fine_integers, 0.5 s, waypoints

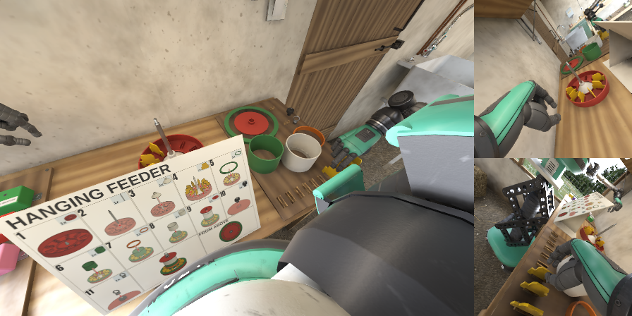R 158 -499 90, 0 11 -99, 5 99 11, 16, tips 15 31 124, 23 62 125, 7 63 125, -10 40 66, -21 39 59. L 558 230 240, 6 -34 -94, -16 93 -34, 5, tips 15 -33 125, 16 -61 126, 6 -44 75, -10 -40 66, -22 -39 60. Base. Head -31 50. Camera 88 -40 517, 50 -33 -80, -52 -85 3
15787,-49898,8952,-810,-31311,-1803,1643,1473,3097,12437,2343,6207,12538,680,6274,12531,-963,4036,6597,-2145,3921,5934,55756,23046,23974,-2687,30495,-5362,467,1459,-3281,12458,1558,-6123,12560,583,-4374,7460,-1002,-4012,6635,-2163,-3904,5986,0,0,0,-5487,8781

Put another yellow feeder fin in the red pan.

15884,-49970,7392,-814,-31325,-1793,1679,1470,3108,12437,2364,6263,12592,743,6231,12470,-967,4039,6539,-2087,3955,5850,55776,23025,23965,-2701,30517,-5341,442,1473,-3287,12445,1544,-6167,12564,572,-4363,7406,-984,-4031,6593,-2147,-3903,5988,8,10,0,-5484,8779
